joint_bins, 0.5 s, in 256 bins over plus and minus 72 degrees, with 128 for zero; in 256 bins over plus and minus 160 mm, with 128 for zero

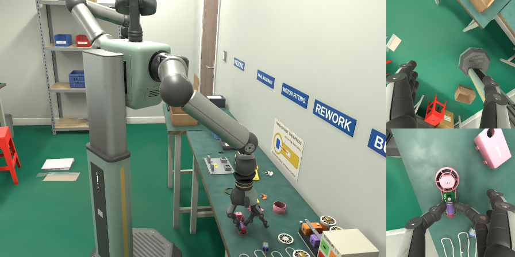R joints 86 135 -123 100 -51 -4 93, 29 -660 32, 4 -4 -100, 76 -64 6, 13, tips 0 -17 145, 23 77 145, 0 13 146, -23 82 144. L joints 19 135 -16 129 -66 36 -146, 313 463 375, 0 0 -100, 0 -100 0, 126, tips 0 76 145, 23 -74 147, 0 -74 147, -23 -74 147. Torso joints 796. Base. Camera -759 -1164 727, 67 65 -35, 71 -71 4

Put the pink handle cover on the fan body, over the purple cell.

118 128 137 133 127 133 110 87 128 115 128 128 142 120 128 142 128 128 140 120 128 128 128 128 128 128 128 255 128 128 128 128 128 128 128 128 128 128 128 128 128 128 128 128
